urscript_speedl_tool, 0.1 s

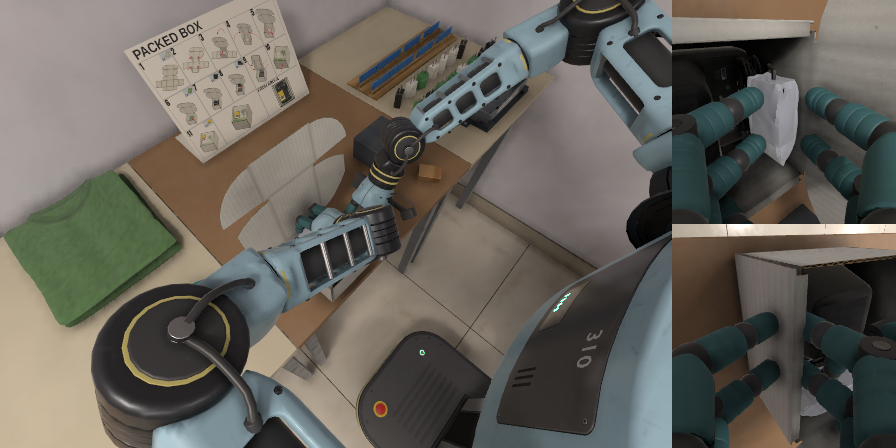R 27 578 315, -37 85 -38, -59 -52 -61, 6, tips 19 -11 129, 19 12 130, -19 12 130, -19 -10 129. L -63 562 311, -51 75 41, -55 -66 52, 26, tips 19 21 131, 19 -21 131, -19 -21 131, -19 20 131. Base. Camera 654, -2 86 51, 100 2 0

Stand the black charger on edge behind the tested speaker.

speedl(in_tool([0.000, 0.000, 0.000, 0.00, 0.00, 0.00]), a=5) # right
rq_move(255) # right
set_thumb([0.000, -0.037, 0.024]) # right
set_index([0.000, 0.049, 0.041]) # right
set_middle([0.000, 0.043, 0.029]) # right
set_ring([0.000, -0.041, 0.030]) # right
speedl(in_tool([-0.003, 0.000, -0.021, 0.00, 0.00, 0.00]), a=5) # left
rq_move(183) # left
set_thumb([0.000, 0.039, 0.000]) # left
set_index([0.000, -0.038, 0.001]) # left
set_middle([0.000, -0.040, 0.000]) # left
set_ring([0.000, 0.047, -0.004]) # left
set_base([0.000, 0.000, 0.00])
